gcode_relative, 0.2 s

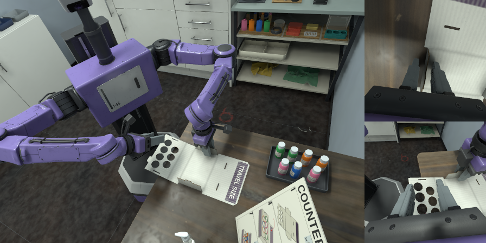R 405 -19 129, -17 78 -61, 88 39 26, 45. L 516 131 24, 8 4 -100, 48 -88 0, 26. Base. Camera 943 -143 777, -61 28 -74, 57 81 -17

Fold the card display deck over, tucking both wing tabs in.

T1 G91 G1 X-4.6 Y-2.2 Z-5.0 A-0.4 B0.9 C0.0 S36.8
T2 G91 G1 X-0.5 Y-0.1 Z16.2 A0.1 B-0.2 C-0.3 S26.4
